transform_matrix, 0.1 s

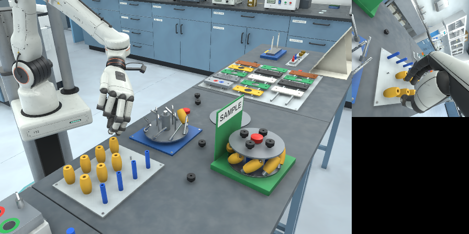R 546 156 104, 9 -44 -89, 98 -10 15, 40, tips 21 36 177, 34 97 178, 9 97 178, -14 57 93, -30 56 84. Camera 1399 -118 616, -75 45 -48, 53 85 -2
matrix: 0.153 0.984 0.094 0.546 0.894 -0.097 -0.437 0.156 -0.421 0.151 -0.894 0.104; gripper: 0.040; thumb: 0.021 0.036 0.177; index: 0.034 0.097 0.178; middle: 0.009 0.097 0.178; ring: -0.014 0.057 0.093; little: -0.030 0.056 0.084

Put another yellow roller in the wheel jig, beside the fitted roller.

matrix: 0.151 0.983 0.101 0.546 0.893 -0.092 -0.440 0.156 -0.423 0.157 -0.892 0.096; gripper: 0.039; index: 0.034 0.096 0.178; middle: 0.009 0.096 0.178
